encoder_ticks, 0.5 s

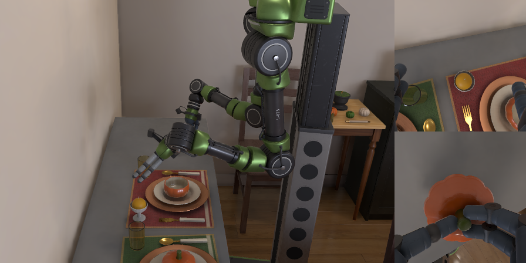R joints 35 -11 110 34 -105 76, 365 -363 850, 5 -13 -99, -27 -96 11, 4, tips 0 -10 129, 12 12 131, -12 9 130. L joints 22 -18 133 55 -100 62, 440 219 1011, 63 -11 -77, -17 -99 0, 126, tips 0 76 145, 12 -74 147, -12 -74 146. Torso joints 696. Base. Camera 147 1464 1768, 9 -89 -44, -99 -12 4
2450,1926,3299,2435,856,2910,4,0,-10,129,12,12,131,-12,9,130,2297,1848,3564,2673,907,2752,126,0,76,145,12,-74,147,-12,-74,146,696,0,0,2048

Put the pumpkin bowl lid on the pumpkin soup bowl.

2148,1854,3387,2444,914,3030,0,0,-4,126,12,6,127,-12,6,128,2297,1848,3564,2673,908,2752,126,0,75,146,12,-74,147,-12,-74,147,696,0,0,2048
